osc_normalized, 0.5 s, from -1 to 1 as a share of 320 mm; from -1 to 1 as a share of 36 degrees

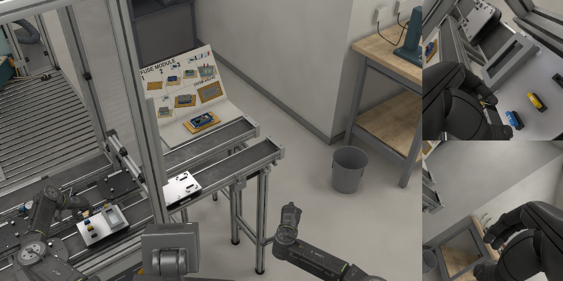R 523 -296 190, 57 -28 -78, 81 4 58, 26, tips 13 20 104, 20 58 105, 5 59 105, -8 34 55, -18 33 50. L 556 494 87, 6 4 -100, -62 79 0, 18, tips 13 -18 105, 13 -60 106, 5 -37 62, -9 -34 55, -18 -33 50. Base. Camera -453 -187 1420, 74 12 -67, 11 -99 -6

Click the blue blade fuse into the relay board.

[0.000, 0.000, 0.000, 0.000, 0.000, 0.000, 0.35, 0.000, 0.000, 0.000, 0.000, 0.000, 0.000, 0.000, 0.000, 0.000, 0.000, 0.000, 0.000, 0.000, 0.000, 0.000, 0.002, 0.001, -0.061, 0.007, 0.005, 0.010, 0.56, 0.000, 0.000, 0.000, 0.000, 0.000, 0.000, 0.000, 0.000, 0.000, 0.000, 0.000, 0.000, 0.000, 0.000, 0.000, 0.000, 0.000, 0.000]
